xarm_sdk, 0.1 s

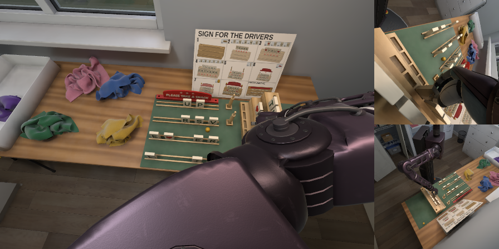R 158 -419 127, 15 -46 -88, 58 76 -30, 8, tips 13 30 105, 18 51 104, 3 51 102, -8 34 55, -18 33 50. Base. Head -32 64. Camera 102 -36 655, 37 -23 -90, -53 -85 0
arm.set_servo_cartesian([158.4, -419.0, 127.1, -161.4, 22.2, 149.8])
arm.set_gripper_position(86)
arm.move_thumb(12.7, 30.4, 104.6)
arm.move_index(18.0, 51.4, 103.9)
arm.move_middle(3.2, 50.8, 102.3)
arm.move_ring(-8.1, 34.1, 55.2)
arm.move_little(-17.7, 32.9, 49.7)
base.move(0.0, 0.0, 0.0)
head.move(-32.0, 63.9)

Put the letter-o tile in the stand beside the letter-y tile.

arm.set_servo_cartesian([157.0, -421.4, 125.0, -164.8, 21.4, 148.6])
arm.set_gripper_position(0)
arm.move_thumb(13.1, 38.0, 102.4)
arm.move_index(17.8, 48.1, 102.9)
arm.move_middle(3.6, 47.8, 101.0)
arm.move_little(-17.2, 32.9, 49.2)
base.move(0.0, 0.1, 0.0)
